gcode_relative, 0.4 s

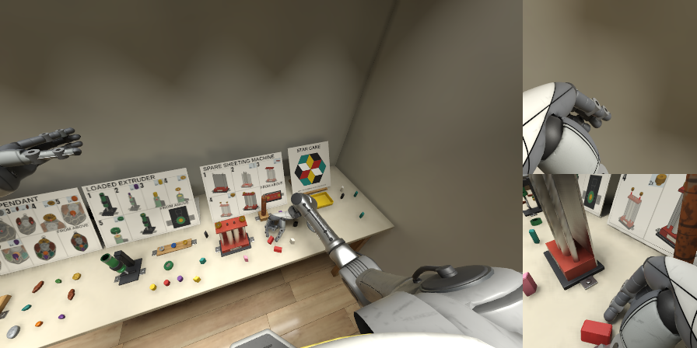R 518 -200 16, -47 44 -76, 76 64 -10, 18, tips 14 25 135, 17 72 135, 7 47 80, -11 44 71. L 598 290 586, 44 -90 -1, -89 -44 12, 104, tips 9 10 133, 25 -112 135, 7 -113 135, -11 -113 131. Base. Camera 134 -23 800, 71 -23 -67, -30 -95 0

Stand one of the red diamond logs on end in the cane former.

T1 G91 G1 X0.0 Y0.0 Z0.0 A0.0 B0.0 C0.0 S8.5
T1 M100 (thumb) 1.7 7.5 -0.9
T1 M100 (index) -0.5 -2.9 -0.3
